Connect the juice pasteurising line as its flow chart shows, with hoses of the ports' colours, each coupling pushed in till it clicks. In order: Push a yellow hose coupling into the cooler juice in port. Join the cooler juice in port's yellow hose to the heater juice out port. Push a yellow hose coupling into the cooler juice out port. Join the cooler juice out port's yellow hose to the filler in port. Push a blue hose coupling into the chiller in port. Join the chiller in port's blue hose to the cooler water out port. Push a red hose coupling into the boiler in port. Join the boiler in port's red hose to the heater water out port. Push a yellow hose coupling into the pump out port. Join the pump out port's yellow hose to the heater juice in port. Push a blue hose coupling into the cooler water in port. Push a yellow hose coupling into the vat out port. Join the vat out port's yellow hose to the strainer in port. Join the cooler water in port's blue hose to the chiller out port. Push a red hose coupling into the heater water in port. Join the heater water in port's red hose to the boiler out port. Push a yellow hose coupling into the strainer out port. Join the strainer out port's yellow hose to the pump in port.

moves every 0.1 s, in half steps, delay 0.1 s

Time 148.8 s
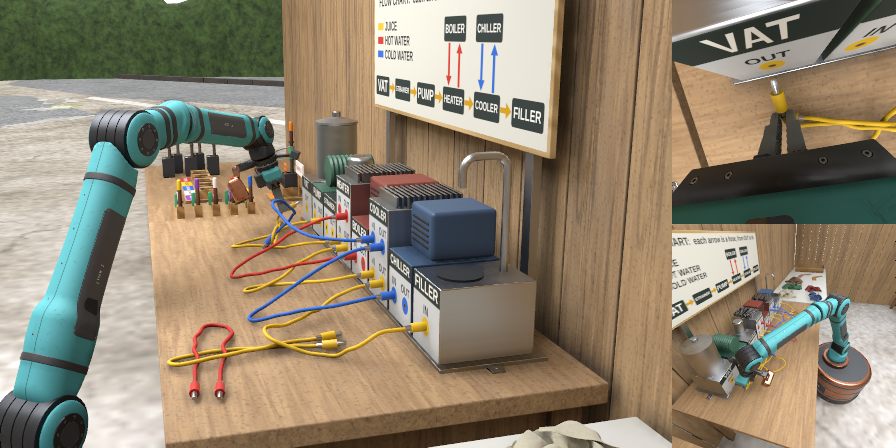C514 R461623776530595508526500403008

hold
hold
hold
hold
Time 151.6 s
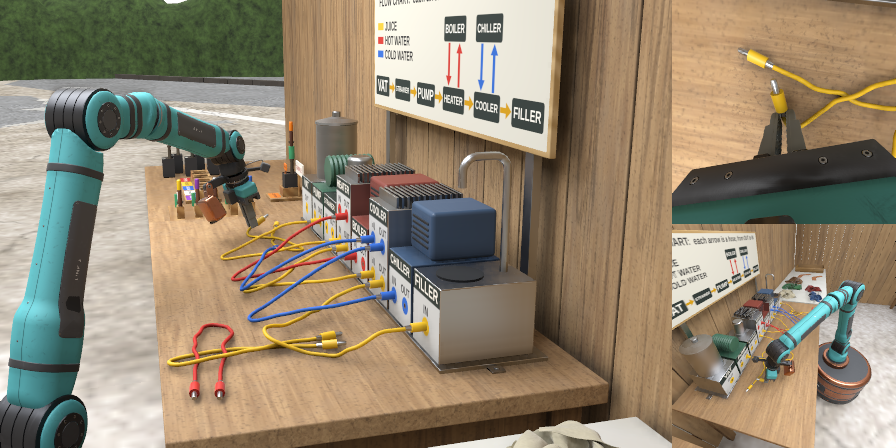C514 R441630757525595519559501419008

hold
hold
R499502498
hold
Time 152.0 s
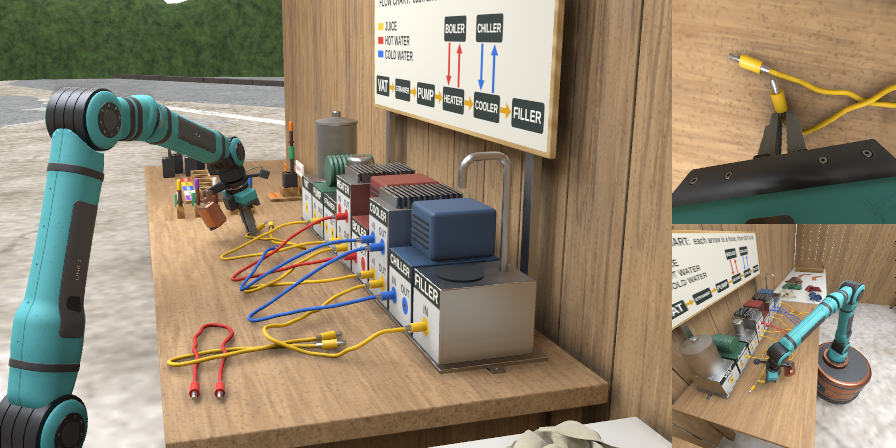C514 R440633756524595518559500420008

hold
hold
R499496498500500500500
hold
hold
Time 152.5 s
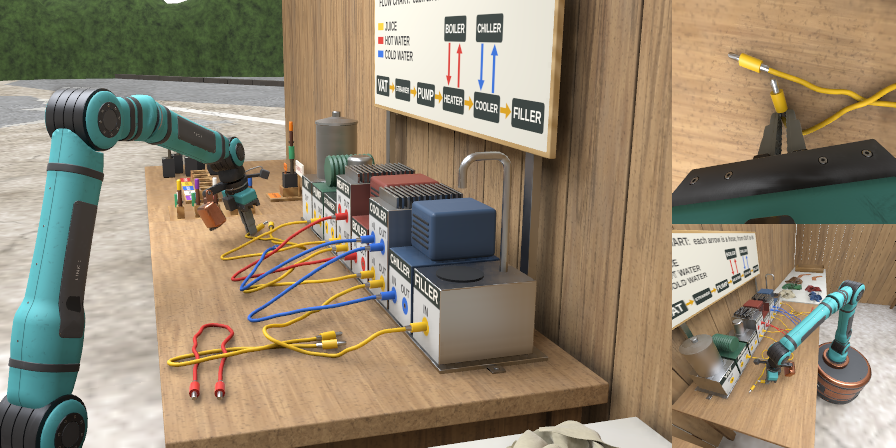C514 R440633756524595518560500420008

hold
hold
R500500500500502500510
hold
hold
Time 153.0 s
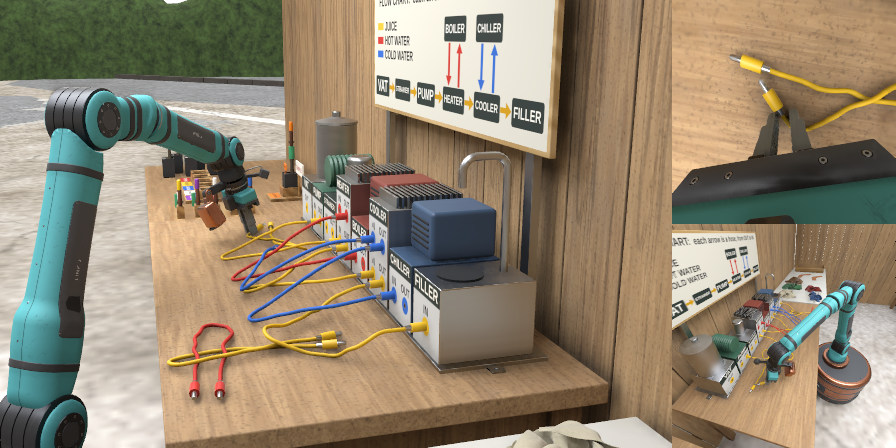C514 R440634756524595518559500420018

hold
hold
hold
hold
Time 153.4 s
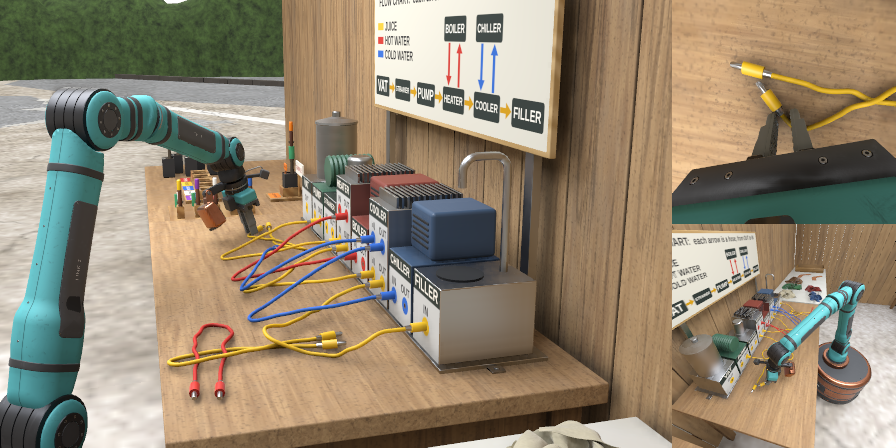C514 R440634756524595518559500419018

hold
R499494498
hold
hold
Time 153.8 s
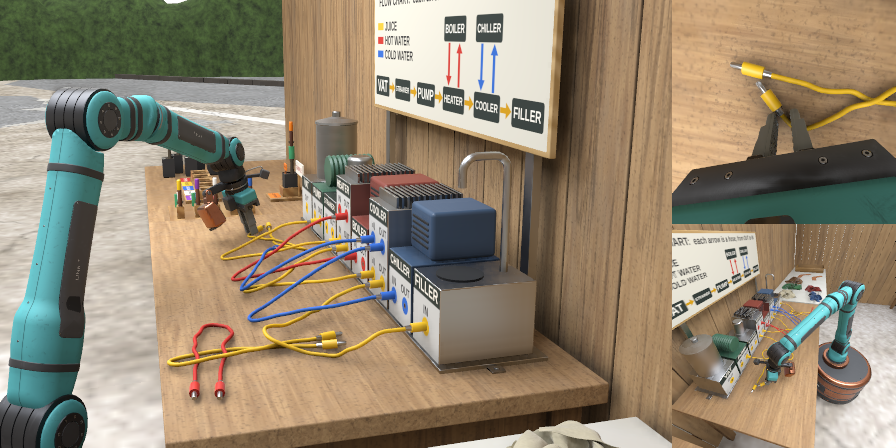C514 R440633756524595518559500419018

hold
hold
R499498498
R501502498
R502506499
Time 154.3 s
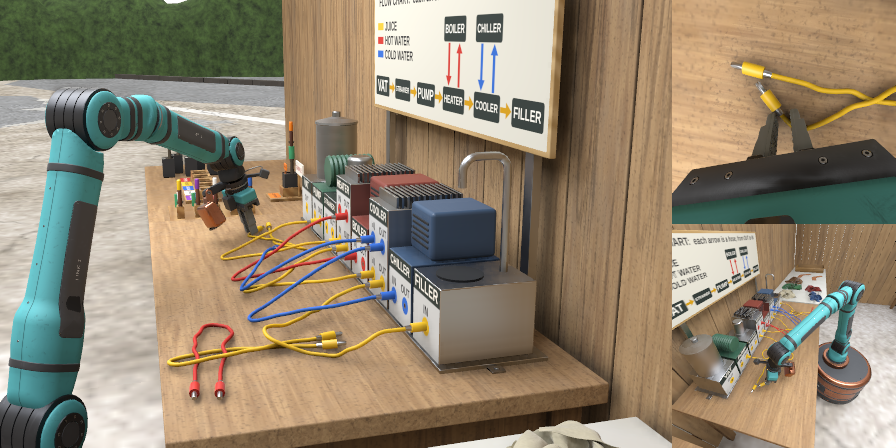C514 R440633756524595518559500419018

R502506499
hold
hold
hold
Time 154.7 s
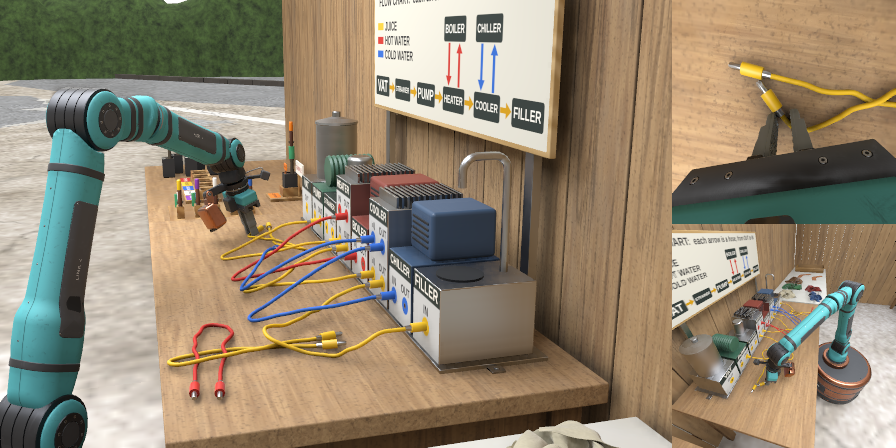C514 R441634756524595518559500419018

R499498498502500501482
hold
hold
hold
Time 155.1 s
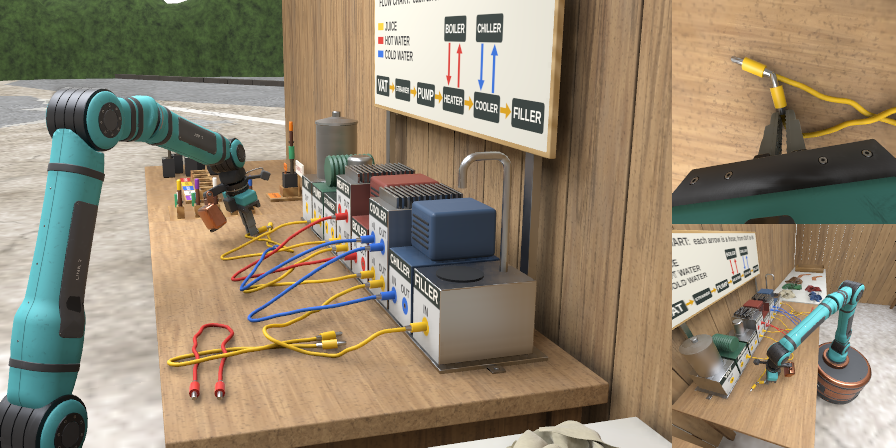C514 R441634756524595519559501419007

hold
hold
R498498499500500500510
R498498499500500500506
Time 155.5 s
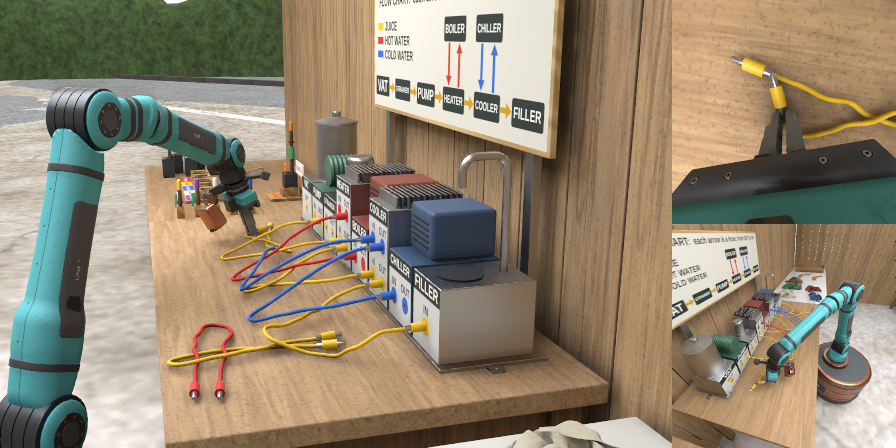C514 R441634756524595519559501419007

hold
hold
R501498498503500497500
R504498501504500493500
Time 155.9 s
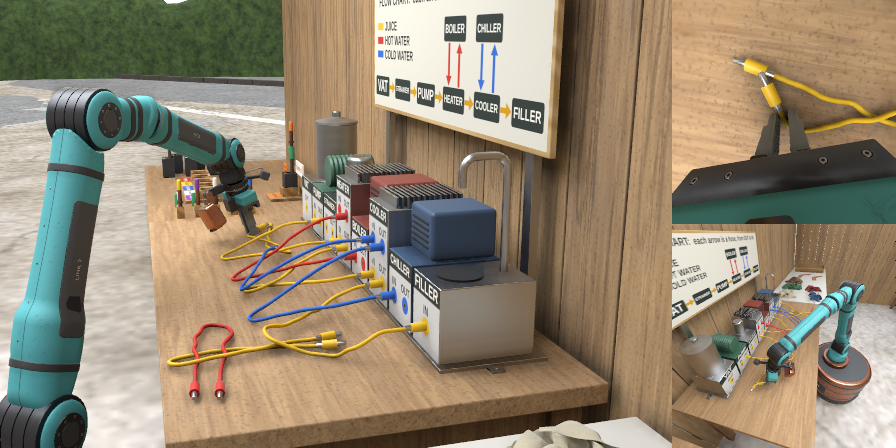C514 R441634756524595518559501419013

R506498502508500488500
R505498504508500486500
R505496504508500488500
hold
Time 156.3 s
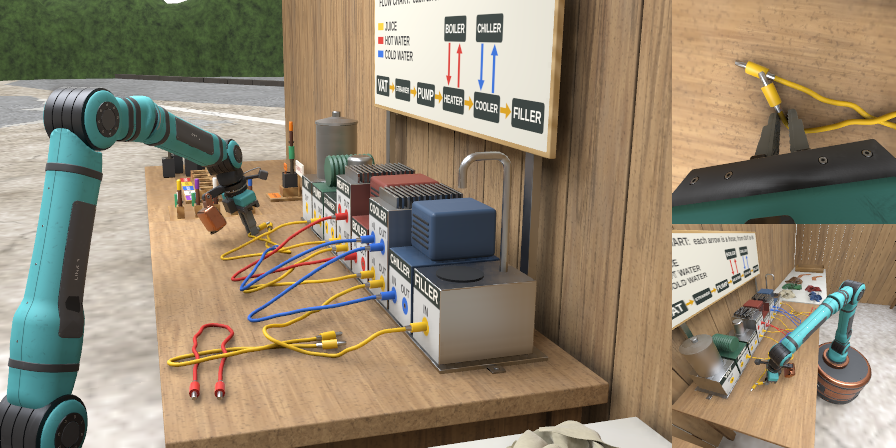C514 R441634757530593522559500419013

R502498501
hold
hold
R499498498496500505500
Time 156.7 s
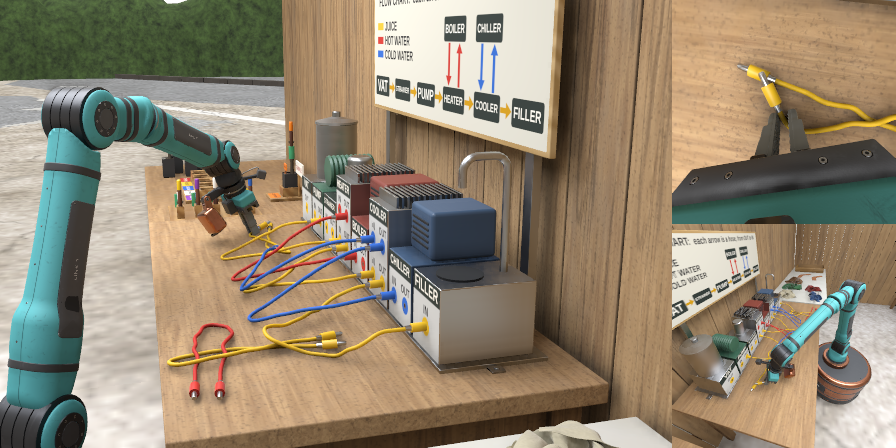C514 R442634757532592523559500419013

R501500498490500512500
R501500498486500519500
R501500498486500519500
R499500498489500516500
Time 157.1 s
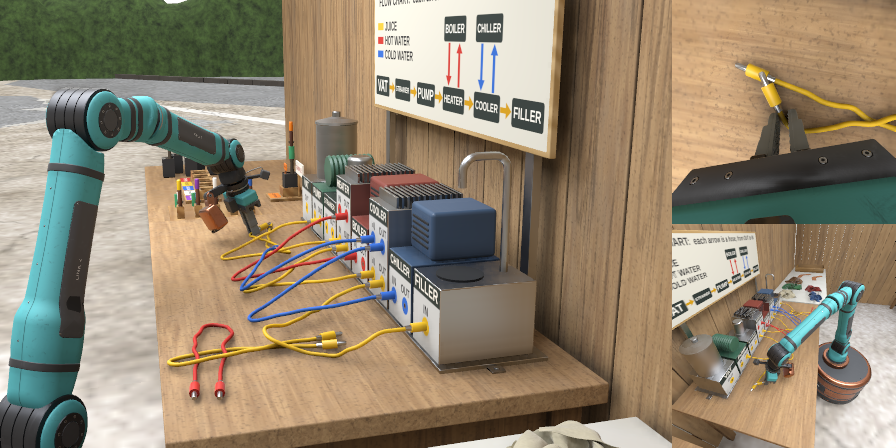C514 R442634757524596517559500419013

hold
hold
hold
hold
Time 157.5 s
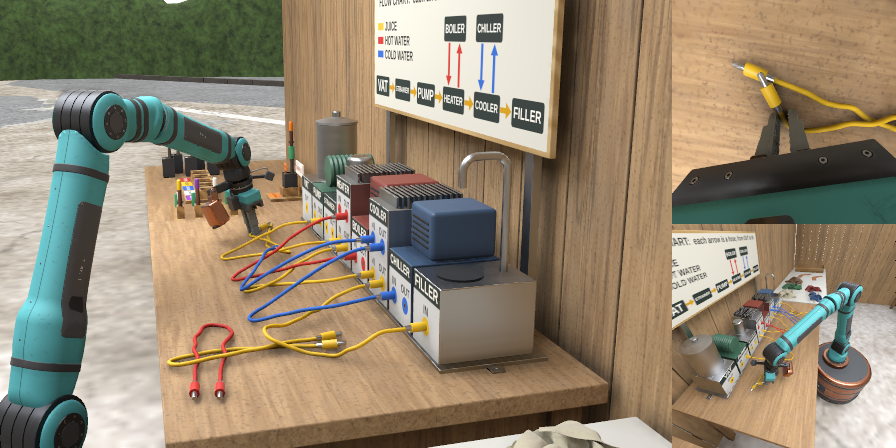C514 R442634757520597515559500419013

R500498500501500498496
hold
R501498498500500500496
R499498498500500500497
hold
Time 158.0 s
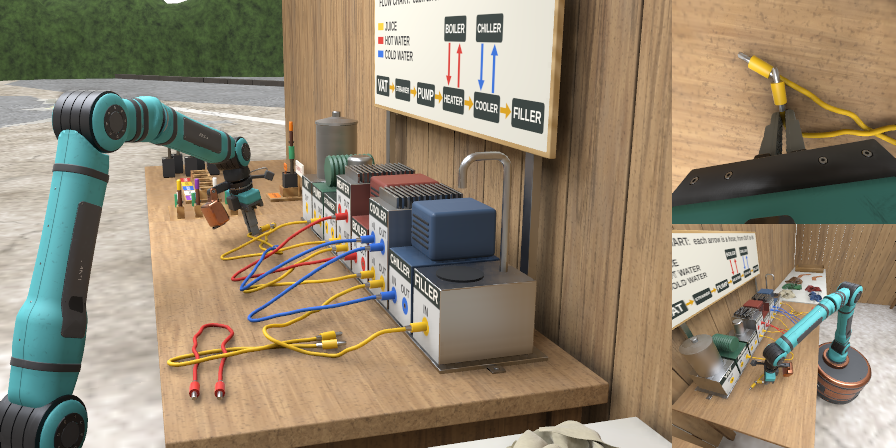C514 R442634757521597515559500419006

hold
R499498498500500500497
hold
R499498498500500500504
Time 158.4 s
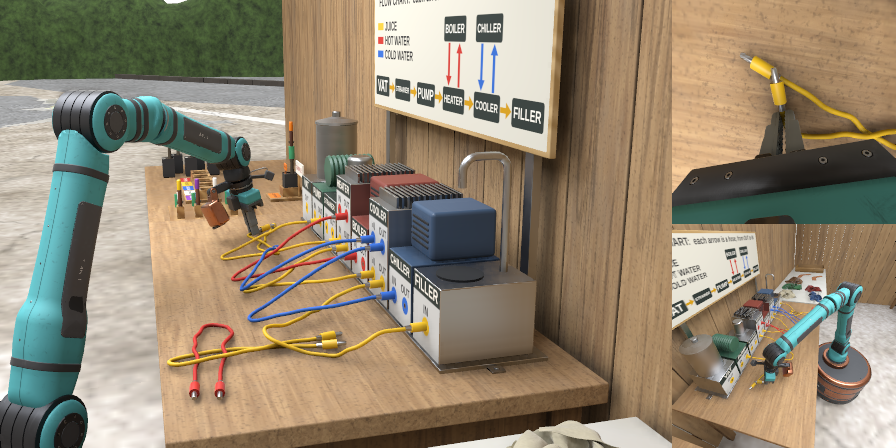C514 R442634757521597515559500420006

hold
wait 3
R497488497
R494476498500502500500
R487452501499514502500
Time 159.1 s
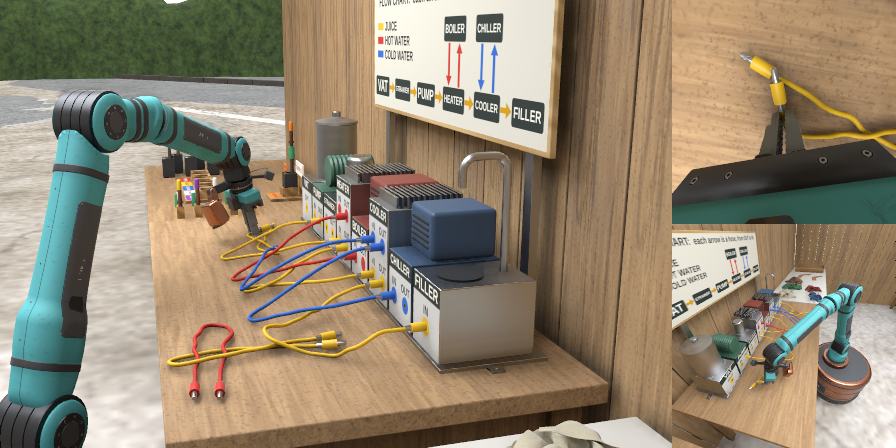C514 R442634757521597515559499420006

R482432505499528502500
R478416512499554504500
R475408522498576506500
R473404530498594508500
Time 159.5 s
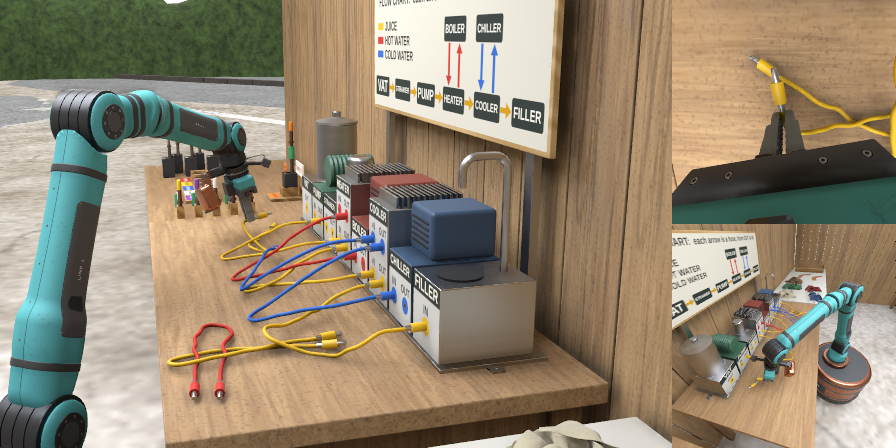C514 R438622759522597509537500407006

R469404535497606510500
R469402535500610508500
R469402537502614509500
R469400537504614509500
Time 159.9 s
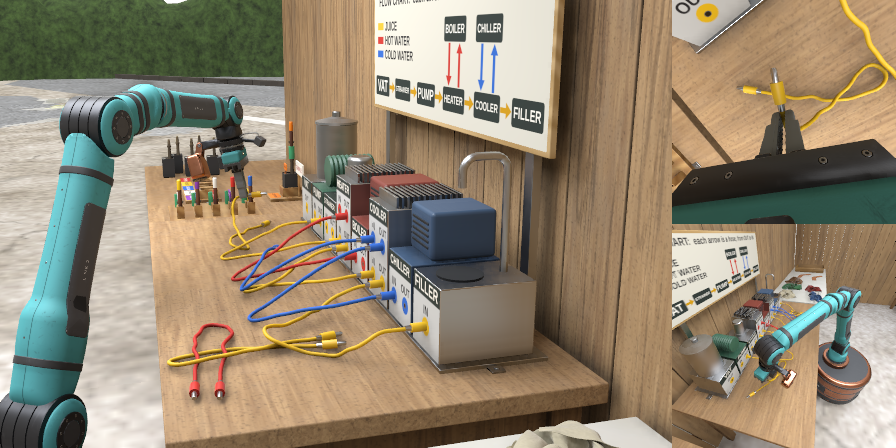C514 R434608765519598497485500401006

R471400538504614507500
R471402536506614508500
R471402536507614506500
R474410532507612504500
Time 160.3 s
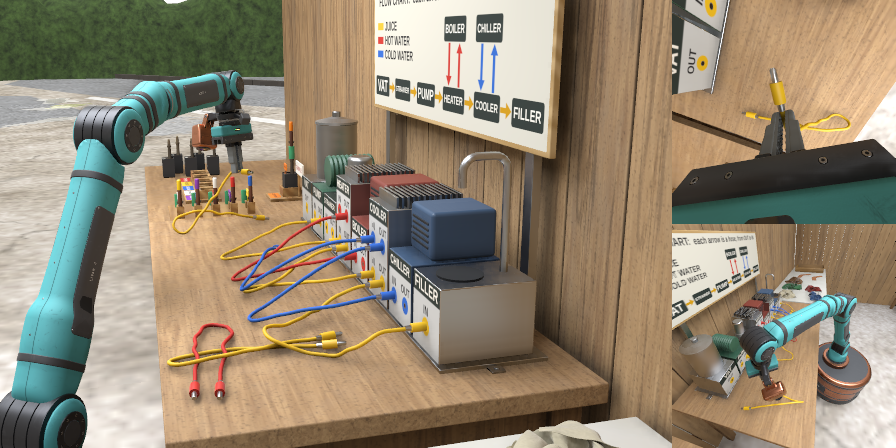C514 R429591772508599490423500436006

R477424529505606504500
R490466514504596501500
R502512499500584500500
R519566478494570500500
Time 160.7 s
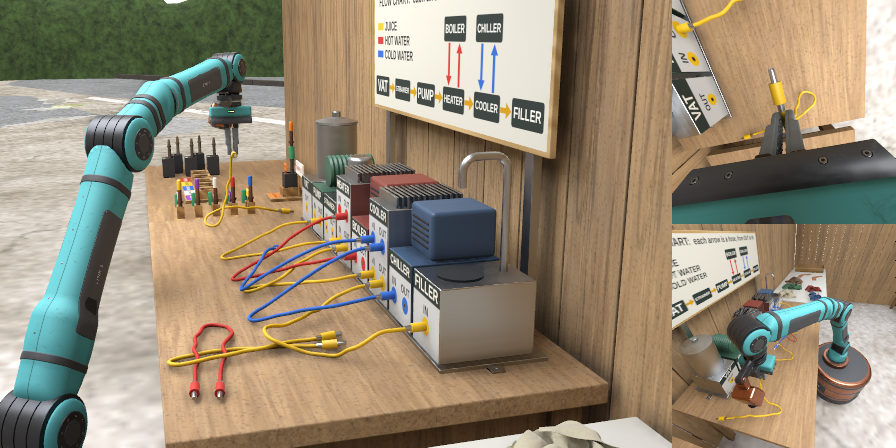C514 R427583775501599489401500487006

R531606465490558499500
R538632454487550501500
R535638448487544501500
R521628431489536501500
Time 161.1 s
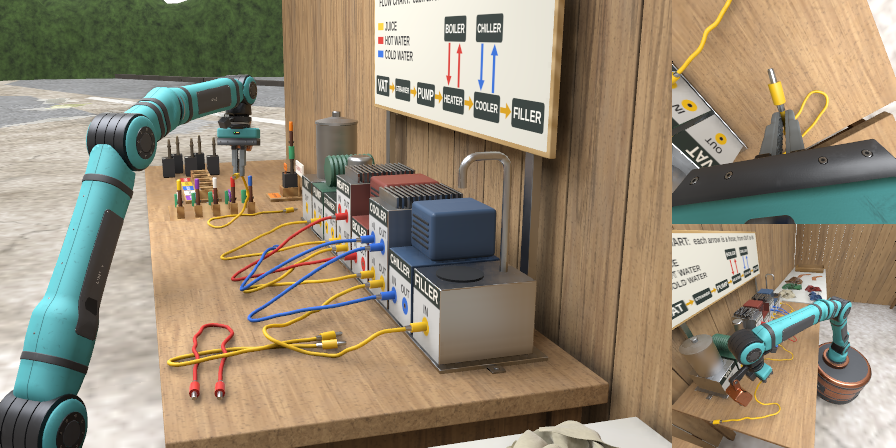C514 R432603769497599483402500518006

R507616415491528502500
R486598394493516502500
R471584380493508502500
R463574373
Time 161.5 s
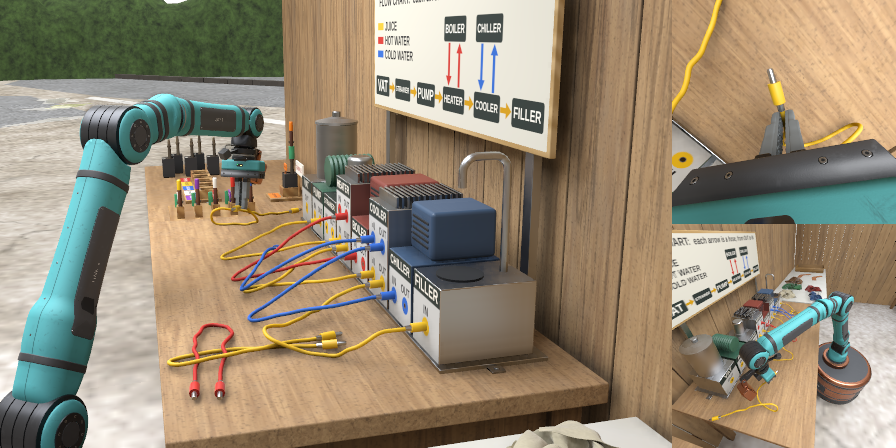C514 R432621754493598479405500530006

R461568379494502500500
R466556397496500501500
R475546420
R483530448
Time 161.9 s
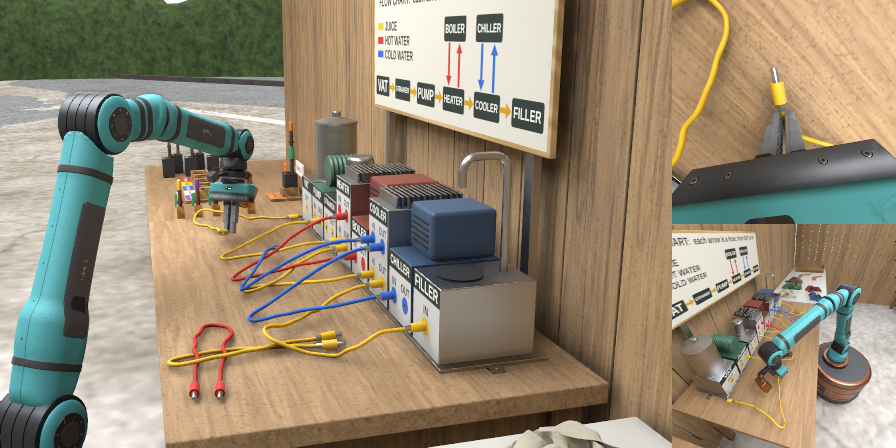C514 R426631737493597477405500531006

R489518466
hold
hold
hold
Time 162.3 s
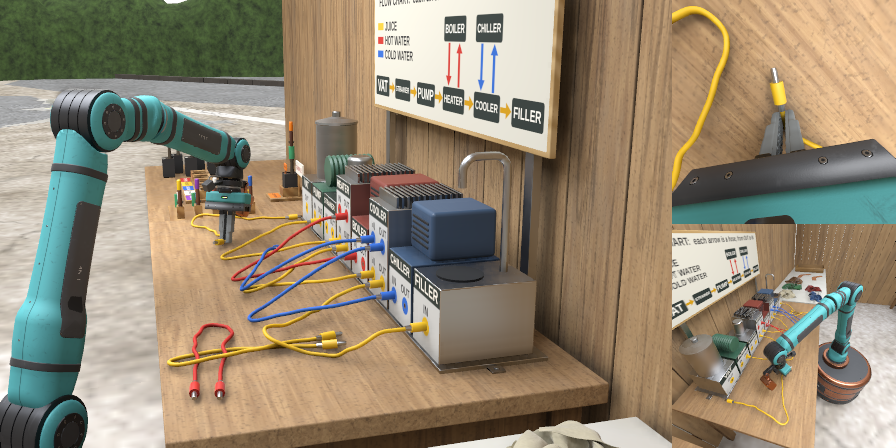C514 R425634733493597476405500531006

hold
hold
R499498498500500500514
hold
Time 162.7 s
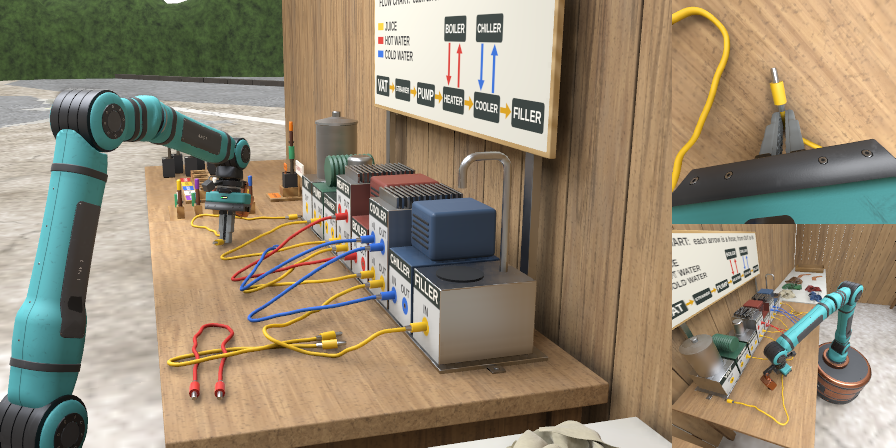C514 R425634733493597476405500530014

hold
R499496498
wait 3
R498498493496504501500
R495498488491506502500
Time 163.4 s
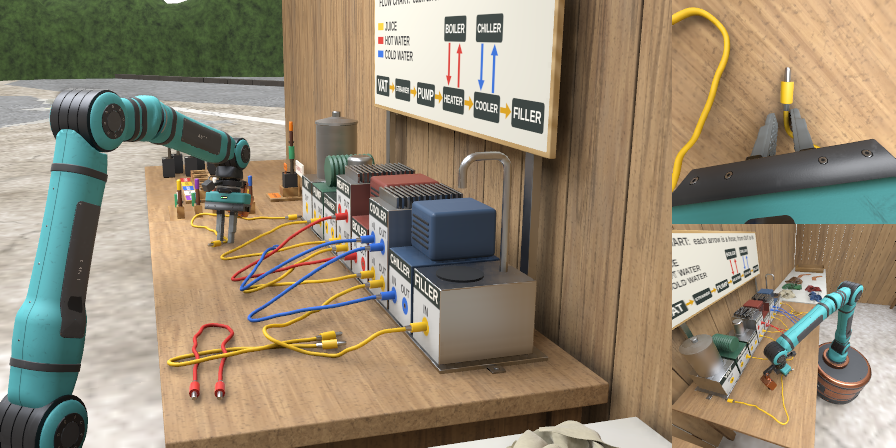C514 R425634733492597476405500531020

R494498484488508505500
R494496484488508505500
R497496489491506504500
R498496493
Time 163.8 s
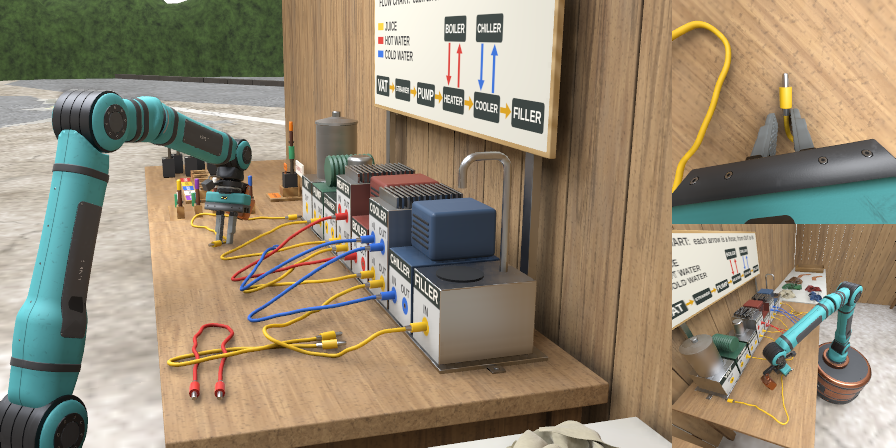C514 R424634731490595471406500534020

hold
hold
R497498497495506503500
R496498499491510504500
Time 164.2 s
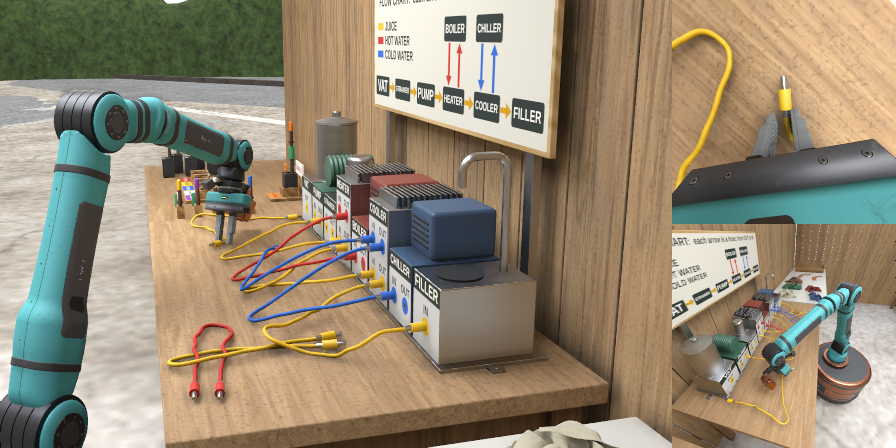C514 R424634730488594469407500536020

R496498499491510504500
hold
hold
hold
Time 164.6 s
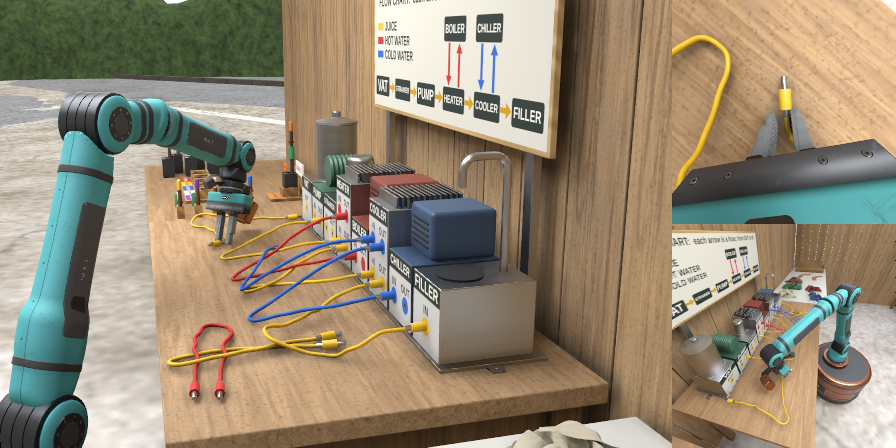C514 R424634730485593466408500540020

R499498498500500500480
hold
hold
hold
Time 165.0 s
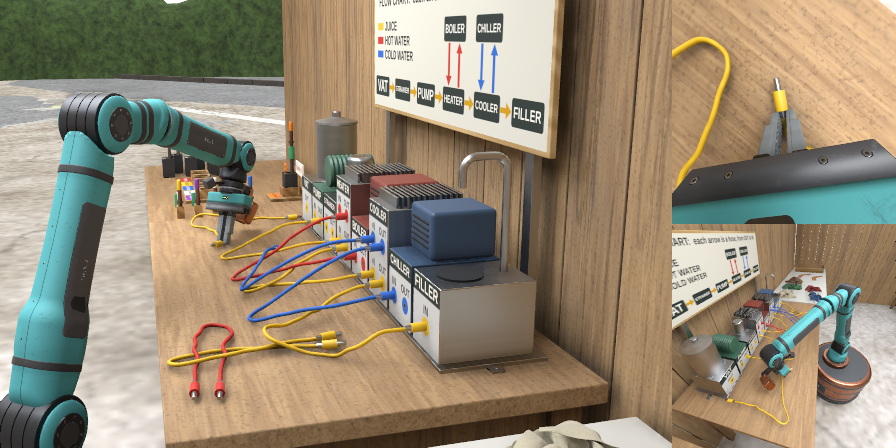C514 R424634730485593465408500540009

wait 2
R499486498
R501472498500496500500
R507452498502484501500
R516438496502466499500
R527432493502442499500
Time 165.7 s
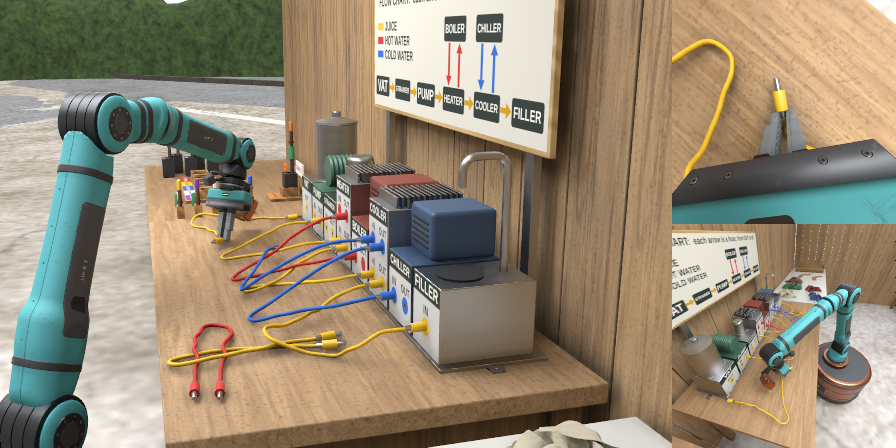C514 R424630730486593465407500536009

R536434491504422499500
R544436491504408499500
R546440490504402499500
R549446495504400499500
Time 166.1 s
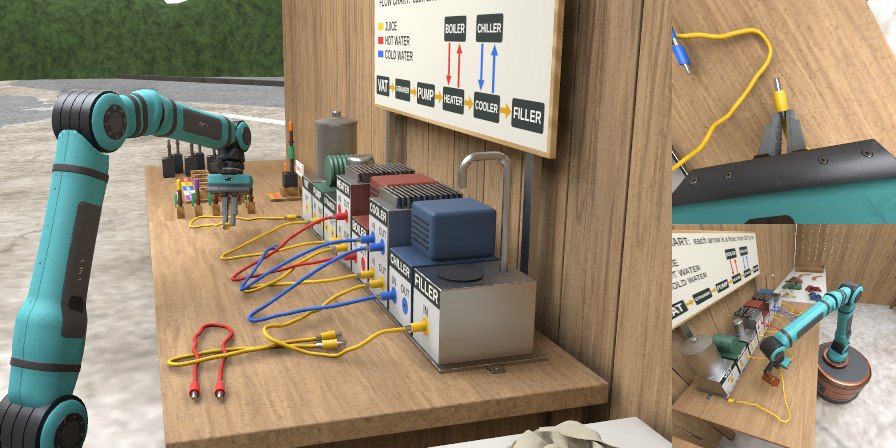C514 R430620729502594465400500493009

R548458505506400502500
R550480530506398502500
R550502558503398503500
R547516584503398503500
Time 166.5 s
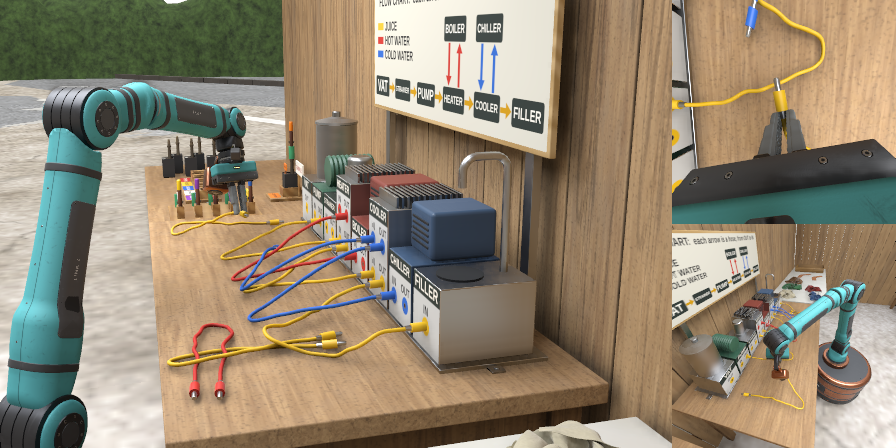C514 R439614732519595474420500440009

R542522601503398503500
R534516615503398505500
R526506623503398505500
R522498631503400505500
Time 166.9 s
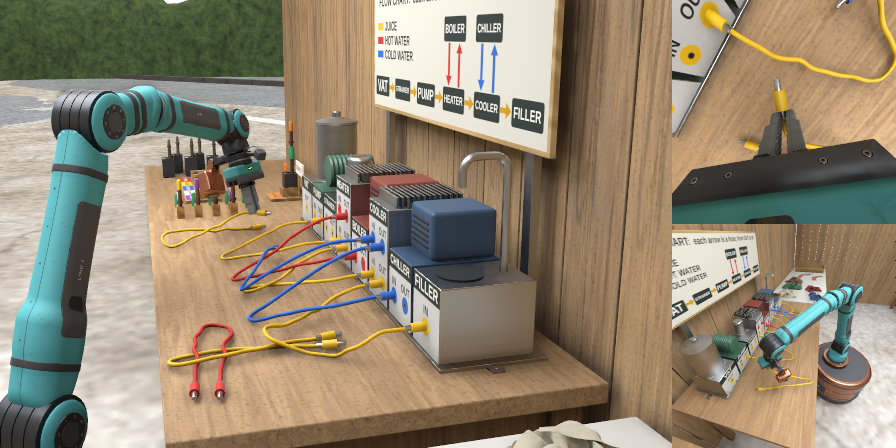C514 R445617749527596489465499406009

R522496629503404505500
R533504613501420502500
R545512591501438502500
R557522564502460501500
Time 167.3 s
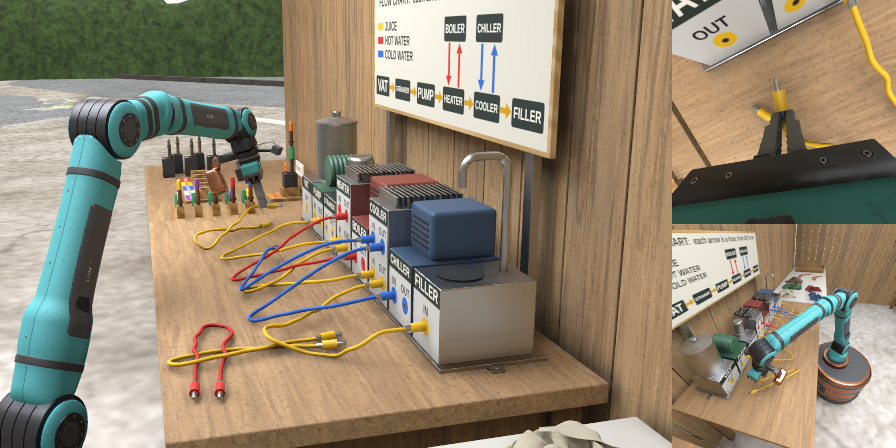C514 R449618767527596502511499401008

R562524540
R550520520
R537512510500498500500
hold
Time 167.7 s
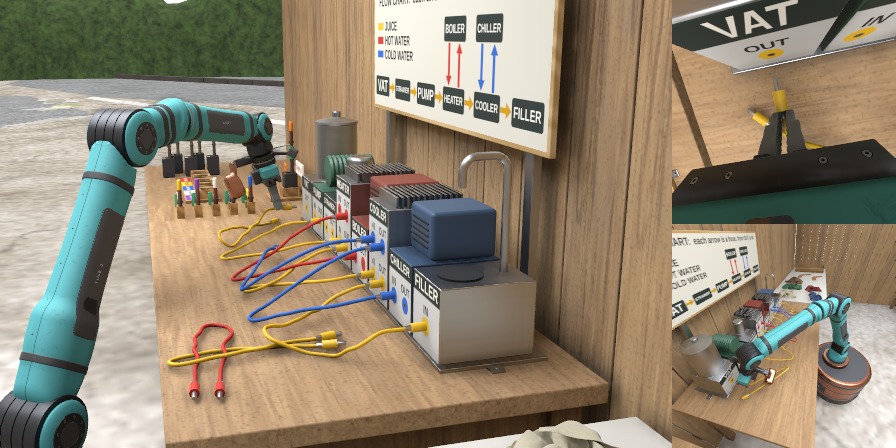C514 R459622776525597507528500404008

hold
R502496499
hold
hold
